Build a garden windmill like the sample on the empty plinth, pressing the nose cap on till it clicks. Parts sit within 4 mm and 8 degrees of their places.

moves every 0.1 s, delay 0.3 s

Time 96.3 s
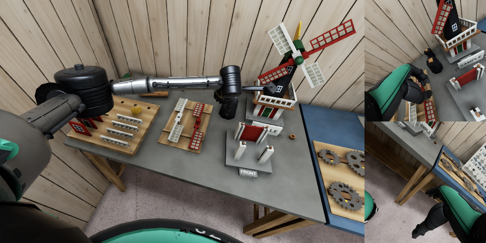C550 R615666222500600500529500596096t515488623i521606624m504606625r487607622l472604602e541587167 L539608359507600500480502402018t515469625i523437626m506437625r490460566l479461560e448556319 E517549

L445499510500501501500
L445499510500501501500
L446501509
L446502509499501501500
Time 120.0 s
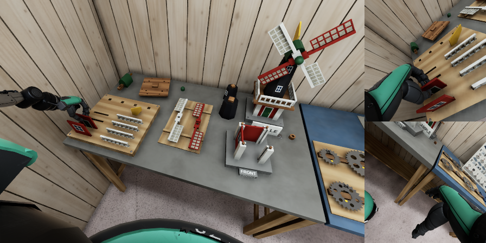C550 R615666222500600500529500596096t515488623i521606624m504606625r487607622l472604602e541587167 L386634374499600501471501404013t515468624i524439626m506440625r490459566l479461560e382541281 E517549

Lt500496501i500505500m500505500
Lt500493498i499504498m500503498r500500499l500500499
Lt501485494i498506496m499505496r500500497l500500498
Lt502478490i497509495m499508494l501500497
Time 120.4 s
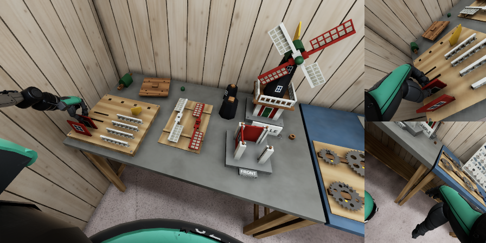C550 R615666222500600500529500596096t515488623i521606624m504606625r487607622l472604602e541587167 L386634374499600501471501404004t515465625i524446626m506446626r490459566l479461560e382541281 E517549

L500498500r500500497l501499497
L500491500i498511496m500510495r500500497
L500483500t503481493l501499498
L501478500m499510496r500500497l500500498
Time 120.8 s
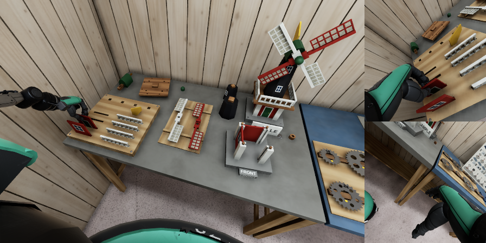C550 R615666222500600500529500596096t515488623i521606624m504606625r487607622l472604602e541587167 L386635374499600501471501404001t515462624i523446625m506446625r490460563l479461557e382541281 E517549

L503475499
L510471497501500499500t502480492r500499497l500500498
L518468495
L531469491502500500500
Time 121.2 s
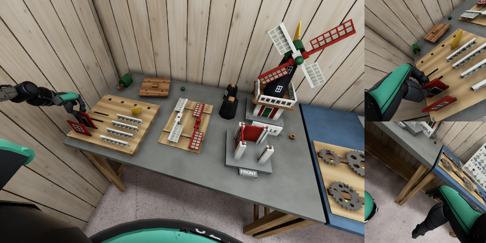C550 R615666222500600500529500596096t515488623i521606624m504606625r487607622l472604602e541587167 L386627374499600502471501404001t516462624i524447625m506447625r490460560l479460554e380539278 E517549

L542472487503499501500r500499498l500499498
L549476485504499500500
L552479485504499500500
L553482485503499500500
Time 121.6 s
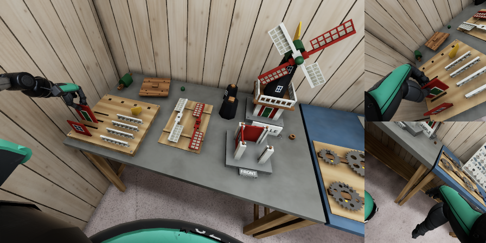C550 R615666222500600500529500596096t515488623i521606624m504606625r487607622l472604602e541587167 L396615371499600504471504404001t515463624i524447625m506447625r490459558l479460553e378534272 E517549

L553484485503500500500
L553487485504500500500
L554488484504499500500
L554489484503499500500
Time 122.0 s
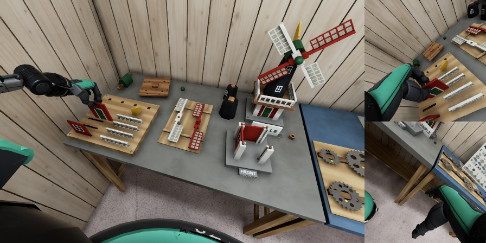C550 R615666222500600500529500596096t515488623i521606624m504606625r487607622l472604602e541587167 L418606365499600510472509404001t515463624i524447625m506447625r490458556l478459551e376530266 E517549

L554490484503499500500
L554491484504500500500
L554492484504500500500
L554493484504499500500
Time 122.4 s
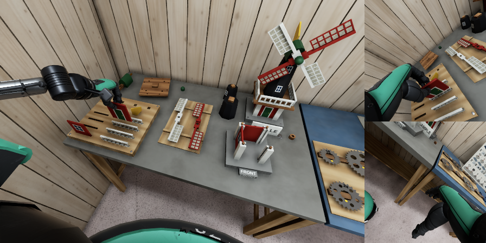C550 R615666222500600500529500596096t515488623i521606624m504606625r487607622l472604602e541587167 L441601358498599515472514405001t515463624i524447625m506447625r490458556l478459551e377532269 E517549

L555493483503499500500e520518539
L555494483503500500500e526517542
L555494484504500500500e532517544
L554495484504499500500
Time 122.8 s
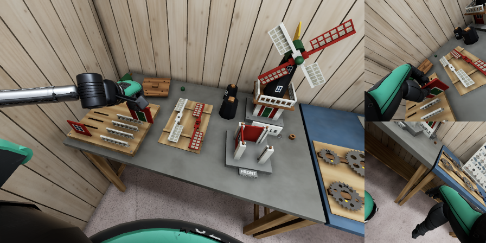C550 R615666222500600500529500596096t515488623i521606624m504606625r487607622l472604602e541587167 L464598351498598520473519406001t515463624i524447625m506447625r490458556l478459551e381538280 E517549

L555495484504499501500
L555496484504500501500
L555497483504500500500e557518535
L555497483504500500500e560515530
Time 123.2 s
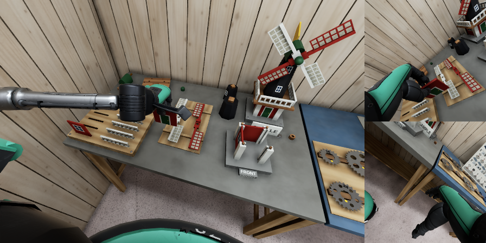C550 R615666222500600500529500596096t515488623i521606624m504606625r487607622l472604602e541587167 L487596344498597525474524406001t515463624i524447625m506447625r490458556l478459551e394545298 E517549

L555497483504499501500e564514525
L555498483504499501500e565513518
L555499483504500500500e564511511
L555500484504500500500e563509504
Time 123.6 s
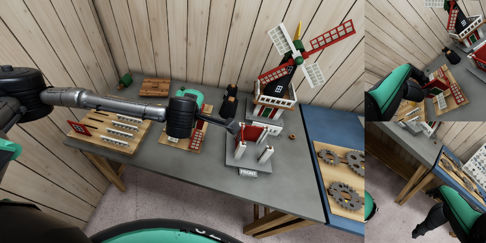C550 R615666222500600500529500596096t515488623i521606624m504606625r487607622l472604602e541587167 L511595338497595531474529408001t515463624i524447625m506447625r490458556l478459551e418553314 E517549

L555501483504500500500e562507499
L555501483504500500500e561505493
L554503483504500500500e559504488
L554505483504500500500e556503484
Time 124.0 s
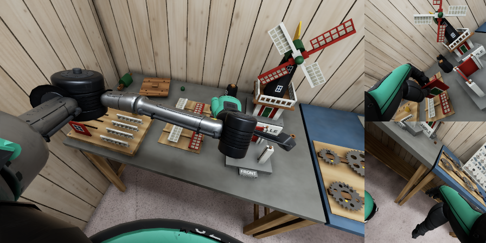C550 R615666222500600500529500596096t515488623i521606624m504606625r487607622l472604602e541587167 L534595331495593536475534409001t515463624i524447625m506447625r490458556l478459551e445558319 E517549

L551508484503500500500e552503480
L542511487502500499500e540504480
L531514491e527510481
L518517495501500499500e513516484
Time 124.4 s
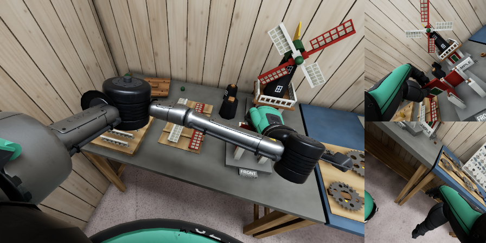C550 R615666222500600500529500596096t515488623i521606624m504606625r487607622l472604602e541587167 L554596325494591541475538411001t515463624i524447625m506447625r490458556l478459551e471560314 E517549

L507517499e504515490
L501510501
hold
hold
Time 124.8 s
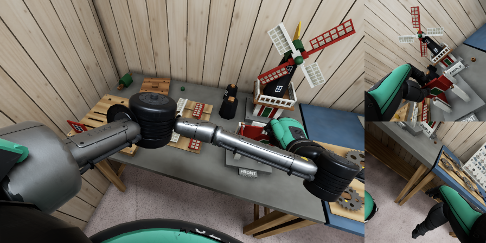C550 R615666222500600500529500596096t515488623i521606624m504606625r487607622l472604602e541587167 L568603321494590543476540412001t515462624i524447625m506447625r490458556l478459551e484564306 E517549

hold
L500501500501500500500
L500502500502500501500e501506496
L500502500503500501500t503479492i497511495r500499499l500499500e501508494
L500502501503500501500e501508494
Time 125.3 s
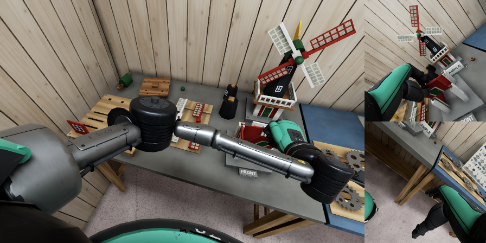C550 R615666222500600500529500596096t515488623i521606624m504606625r487607622l472604602e541587167 L568604321495590543476541412001t515462624i524447625m506447625r490458556l478459551e484566305 E517549

L500502500e501507495
L500503500501500500500e500508496
L500504500e500508495
L500505500501500501500e500507495
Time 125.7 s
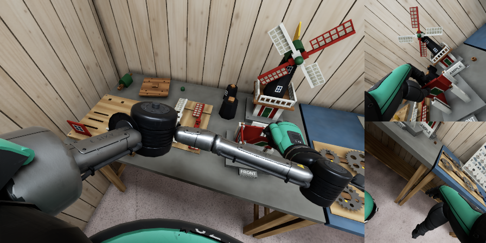C550 R615666222500600500529500596096t515488623i521606624m504606625r487607622l472604602e541587167 L569605321494588546476544413001t515463624i524447625m506447625r490457556l478458551e484568303 E517549

L501503499500501501500e500504497
L501502498500502501500
L502501499
L503501499500501499500
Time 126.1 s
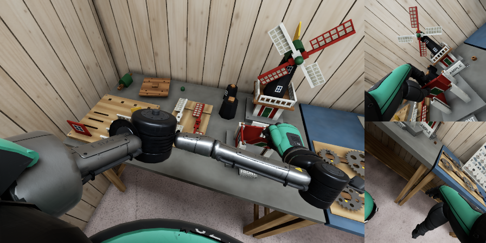C550 R615666222500600500529500596096t515488623i521606624m504606625r487607622l472604602e541587167 L569607321493588547475544414001t515462624i525447625m506447625r490457556l478458551e484571301 E517549

L499501500499501495500
L494502501498500492500
L491503503498500491500
L492503502498500491500
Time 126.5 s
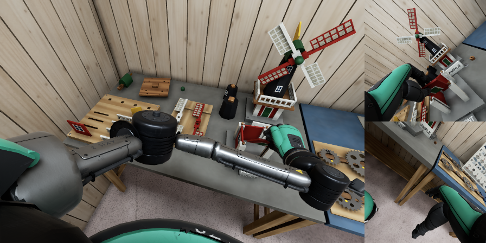C550 R615666222500600500529500596096t515488623i521606624m504606625r487607622l472604602e541587167 L570607321494588548474544414001t515463624i524447625m506447625r490457556l478458551e484572301 E517549

L495502501499499494500
L498501500498498498500
L501498504493498501500
L502497510487499502500e500490507
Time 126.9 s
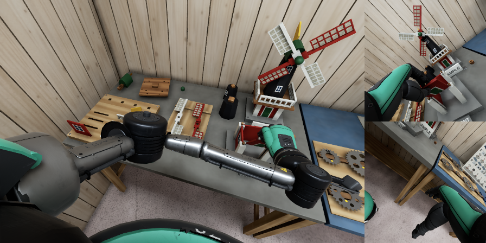C550 R615666222500600500529500596096t515488623i521606624m504606625r487607622l472604602e541587167 L567608321505589545479545413001t515463624i524447625m506447625r490457556l478458551e478575303 E517549

L502497516483500503500e500481513
L501498519481500504500e501476516
L502500520480500504500e502475515
L502502519481500504500e502477512
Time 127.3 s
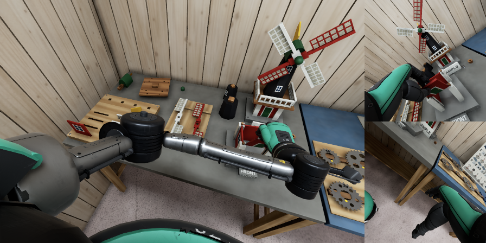C550 R615666223500600500529500596096t515488623i521606624m504606625r487607622l472604602e541587167 L567608323504593536481536409001t515463624i524447625m506447625r490457556l478458551e477574304 E517549

L502502512488500502500e501485506
L501500504495500501500
L500499500499500500500
L499499499
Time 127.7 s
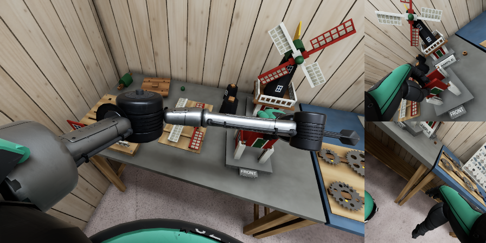C550 R615666222500600500529500596096t515488623i521606624m504606625r487607622l472604602e541587167 L568608329499600509480509402001t515463624i524447625m506447625r490457556l478458551e478563309 E517549

hold
L500501500
L500507502498500501500e501498501
L501515503497500501500e502499500
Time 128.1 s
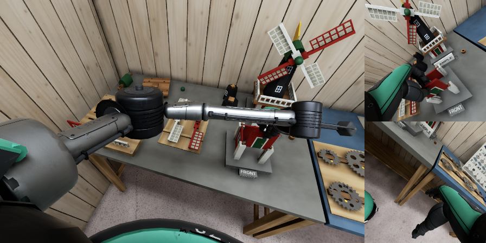C550 R615666222500600500529500596096t515488623i521606624m504606625r487607622l472604602e541587167 L568609330498600505480504402001t515463624i524447625m506447625r490457556l478458551e478562310 E517549

L501522502497500501500
L500526500
L500530499
L500530500t503478491
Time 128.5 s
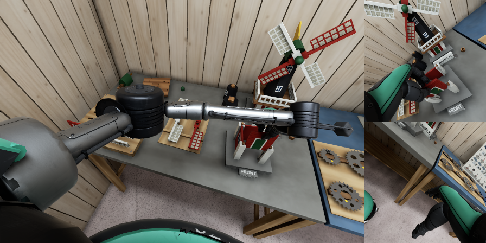C550 R615666222500600500529500596096t515488623i521606624m504606625r487607622l472604602e541587167 L568612331497600503480502402001t515463624i524447625m506447625r490457556l478458551e478562310 E517549

L500526500500499500500
L499521500
L499515500
L500510500
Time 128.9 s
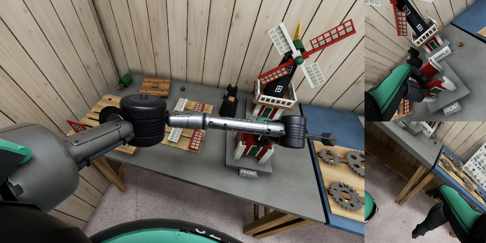C550 R615666222500600500529500596096t515488623i521606624m504606625r487607622l472604602e541587167 L568622331497600501480500402001t515463624i524447625m506447625r490457556l478458551e479567307 E517549

L500506500
hold
hold
Lt503483494i497508497m500507497
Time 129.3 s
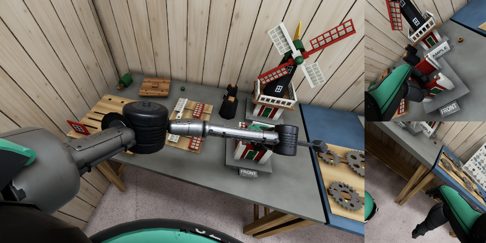C550 R615666222500600500529500596096t515488623i521606624m504606625r487607622l472604602e541587167 L568631331497600501481500402001t515463624i524447625m506447625r490457556l478458551e480569305 E517549

Lt501494498i499503499m500502499
Lt500501500i500499500m500499500
Lt500501500
Lt500502500i500498500m500498500
Lt500502500i500498500m500498500
Lt500505500i500493500m500493500r500501501l500501501
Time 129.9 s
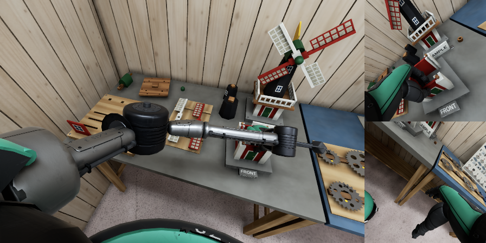C550 R615666222500600500529500596096t515488623i521606624m504606625r487607622l472604602e541587167 L568631331497600501481501402004t515464624i524446625m506446626r490457556l478458551e480570305 E517549

Lt500505500i500492500m500492500r500501502
Lt500503500r500502506l501502505
Lr500501504l501501503
L500498500t500498500i499500500m500501500r500501508l501501507
L500489500t500493499i499503500m500504499r500500505l501501504e499493504
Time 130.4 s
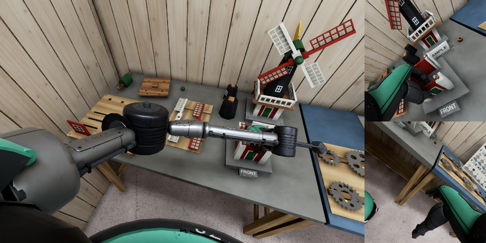C550 R615666222500600500529500596096t515488623i521606624m504606625r487607622l472604602e541587167 L568631331497600501481500402014t515469624i524440625m506439626r490458557l478459552e480570305 E517549

L499479500t501490498i499505499m500505498r500500502l500500502e498490507
L493475501t500494498i500503499m500503498r499500500e491490510
L484476503t500502500i500499500m500499500l500500501
L470478506t499508502i500496501m501496502r500500502
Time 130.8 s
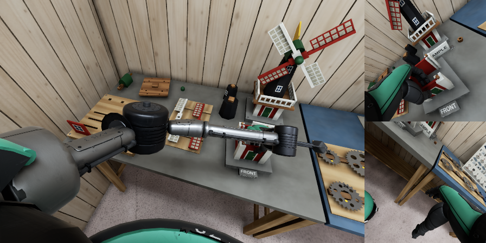C550 R615666222500600500529500596096t515488623i521606624m504606625r487607622l472604602e541587167 L568630331497600501481500402015t515468624i524438625m506438625r490460565l479461558e479569306 E517549

L458481508500501500500
L449485509t500504501m500498501
L446488510499501500500m500499500e446494514
L445490509499501500500e444492510
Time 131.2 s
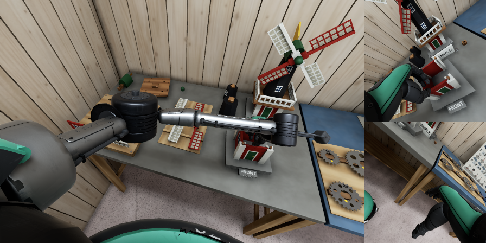C550 R615666222500600500529500596096t515488623i521606624m504606625r487607622l472604602e541587167 L561620332497600501481501402011t515465624i523439625m506439625r490460565l479461559e472566311 E517549

L445491509e444493504
L445492510e443491499
L444493510499501501500e443489495
L444494510e443487491
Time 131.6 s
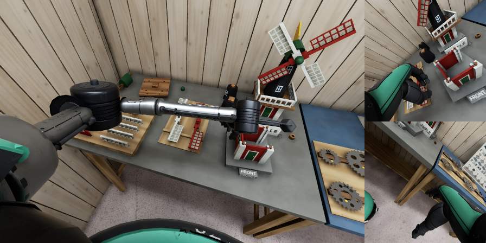C550 R615666222500600500529500596096t515488623i521606624m504606625r487607622l472604602e541587167 L540614336498600502479501402017t515469624i523437626m506437626r490460566l479461560e450563317 E517549

L444495510500501500500e444487485
L445495510500501500500e444486480
L445496509499501500500e447483476
L445496510499501500500e450481472
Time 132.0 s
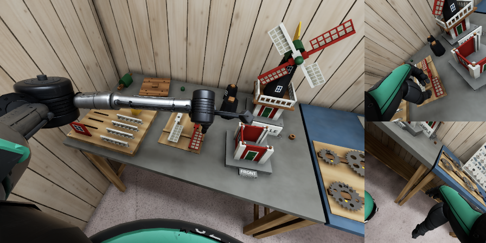C550 R615666222500600500529500596096t515488623i521606624m504606625r487607622l472604602e541587167 L519611339498600501478501402017t515469624i523437626m506437626r490460566l479461560e426559315 E517549

L445496510e452479468
L445497510500501500500e457478465
L445498510
L444498510500501500500
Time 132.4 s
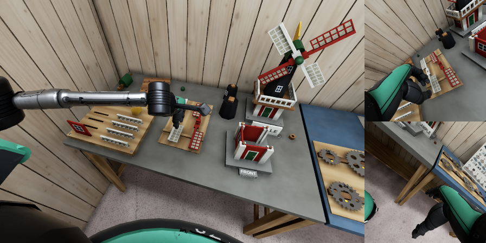C550 R615666222500600500529500596096t515488623i521606624m504606625r487607622l472604602e541587167 L493609344499600501477501403017t515469624i523437626m506437626r490460566l479461560e403552305 E517549

L444499510499501500500
L445499510499501500500
L445500510500501500500
L445501510500501500500
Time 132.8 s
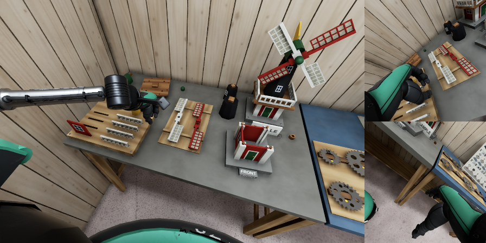C550 R615666222500600500529500596096t515488623i521606624m504606625r487607622l472604602e541587167 L472608348499600501476501403017t515469624i523437626m507437626r490460566l479461560e387543289 E517549

L444502510500501500500
L444502510
L445503510500501500500
L445505510
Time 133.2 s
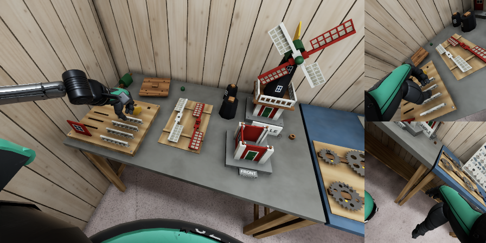C550 R615666222500600500529500596096t515488623i521606624m504606625r487607622l472604602e541587167 L446608352499600501474501403017t515469624i523437626m507437626r490460566l479461560e378534274 E517549

L445506510500501499500e498494488
L445508509e498499490
L445510509500501500500
L446513509
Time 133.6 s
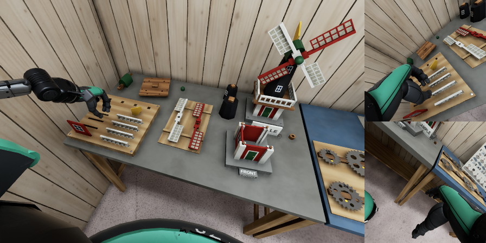C550 R615666222500600500529500596096t515488623i521606624m504606625r487607622l472604602e541587167 L422609357499600501473501404017t515469624i523437626m507437626r490460566l479461560e376528265 E517549

L449517509500501500500
L457522508500501500500
L467525507
L480528504
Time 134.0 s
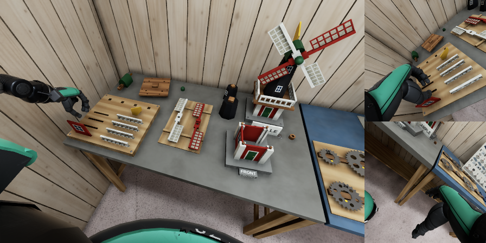C550 R615666222500600500529500596096t515488623i521606624m504606625r487607622l472604602e541587167 L399613361500600502472501404017t515469624i523437626m507437626r490460566l479461560e376529263 E517549

L490528501
L497526500
L500521500
L500512500
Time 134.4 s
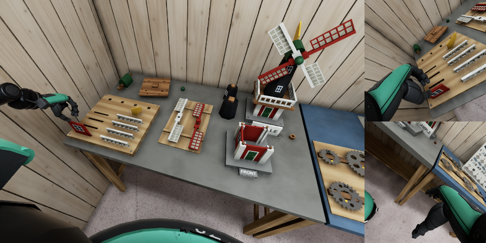C550 R615666222500600500529500596096t515488623i521606624m504606625r487607622l472604602e541587167 L384624363500600501471501404017t515469624i523437626m507437626r490460566l479461560e377533268 E517549

L500504500
hold
hold
L500503499
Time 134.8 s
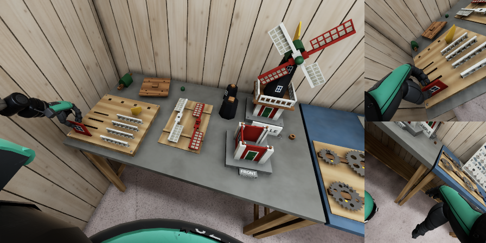C550 R615666222500600500529500596096t515488623i521606624m504606625r487607622l472604602e541587167 L383632364500600501471501404017t515469624i523437626m507437626r490460566l479461560e378536272 E517549

L500507500t500497500i500503500m500503500
L501506500t500494500i500505500m500506500
Li500506500
Lt500495500i500506500m500506500
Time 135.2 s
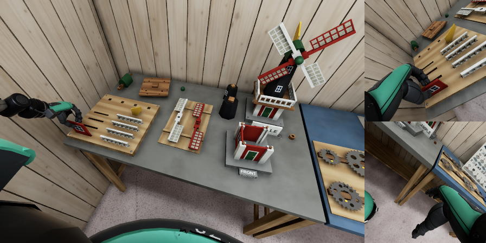C550 R615666222500600500529500596096t515488623i521606624m504606625r487607622l472604602e541587167 L383633363499600502471501404017t515469624i523437626m507437626r490460566l479461560e378536273 E517549

Lt500495500i500506500m500506500
Lt500495500i500506500m500506500
Lt500495498i500503498m500502498
Lt501487495i499505497m499505496r500500497l500500498
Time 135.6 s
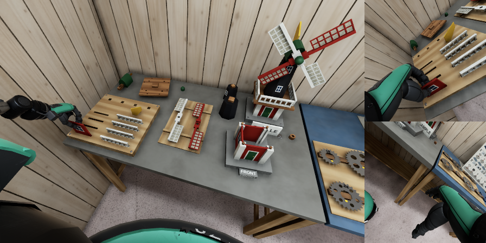C550 R615666222500600500529500596096t515488623i521606624m504606625r487607622l472604602e541587167 L383635363499600502471501404005t515463625i523443626m507443626r490460566l479461560e378537273 E517549

Lt502479491i498508496m499508495l501500497
Lt503478491i498510496m499510495r500500497
L500498500i497511496r500500497l501499497
L500492500m499511495r500500497
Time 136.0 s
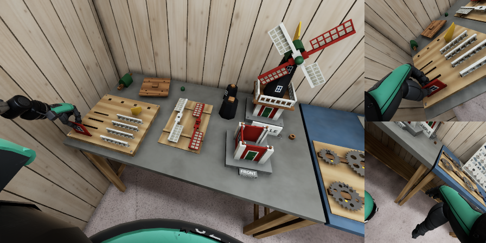C550 R615666222500600500529500596096t515488623i521606624m504606625r487607622l472604602e541587167 L383634363499600502471501404003t515463625i524446626m507445626r490460566l479461559e378537273 E517549

L500486500r500500497l500500498
L500481500r500500497l500500498
L499478500
L500471500m499510495r500499497l500499498
